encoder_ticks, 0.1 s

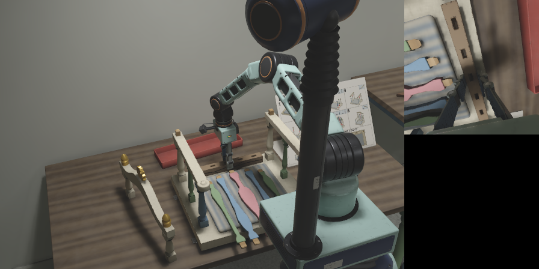R joints 5 73 21 66 -33 47 -65, 639 49 36, 0 -6 -100, 100 0 0, 29. Torso joints 427. Base. Camera -749 570 1169, 79 -24 -56, -32 -95 -5
2108,2880,2283,2803,1678,2580,1307,29,427,0,0,2048

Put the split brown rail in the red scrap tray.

2109,2873,2284,2809,1679,2581,1308,0,427,0,0,2048
